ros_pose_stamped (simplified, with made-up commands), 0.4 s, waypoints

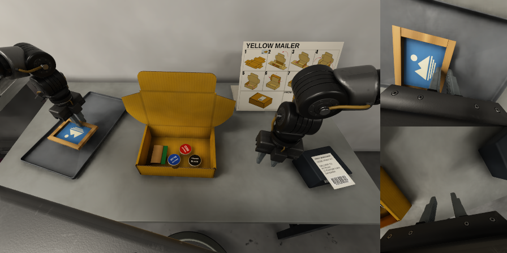R 439 -154 108, 0 0 -100, -1 -100 0, 35. L 465 580 54, 0 0 -100, 100 -8 0, 14. Base. Head 14 52. Camera 124 20 617, 60 15 -78, 25 -97 0
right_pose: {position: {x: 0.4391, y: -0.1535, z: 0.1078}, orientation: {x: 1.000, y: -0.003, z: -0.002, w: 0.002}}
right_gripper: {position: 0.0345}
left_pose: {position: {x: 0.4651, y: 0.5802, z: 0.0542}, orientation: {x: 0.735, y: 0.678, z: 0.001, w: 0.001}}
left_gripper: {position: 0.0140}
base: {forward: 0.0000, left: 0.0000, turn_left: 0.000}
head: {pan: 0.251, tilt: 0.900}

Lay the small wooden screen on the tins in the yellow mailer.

right_pose: {position: {x: 0.4387, y: -0.1540, z: 0.1078}, orientation: {x: 1.000, y: -0.003, z: -0.002, w: 0.002}}
left_pose: {position: {x: 0.4191, y: 0.5310, z: 0.0926}, orientation: {x: 0.877, y: 0.481, z: -0.001, w: 0.000}}
left_gripper: {position: 0.0002}
